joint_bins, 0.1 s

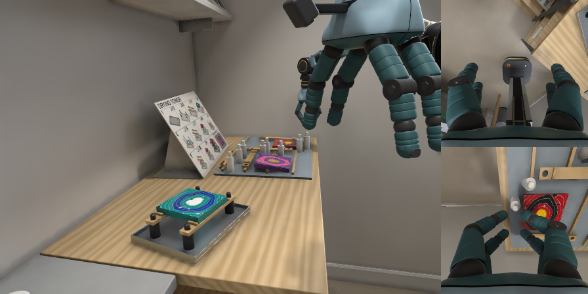R joints 63 126 -105 57 126 -70 -42, -14 -760 128, 0 0 -100, 81 -59 0, 20, tips 18 -18 131, 19 18 131, -19 18 131, -19 -18 131. L joints 107 17 -88 76 -76 101 -29, 498 45 302, 0 0 -100, 0 -100 0, 112, tips 19 66 131, 19 -66 131, -19 -66 131, -19 66 131. Torso joints 711. Base. Camera 739 285 372, -32 -91 -26, -94 34 -6

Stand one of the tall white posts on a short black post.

127 130 129 132 128 129 129 45 128 128 128 128 128 128 128 128 128 128 128 128 128 130 128 130 128 128 128 255 128 128 128 128 128 128 128 128 128 128 128 128 128 128 128 128
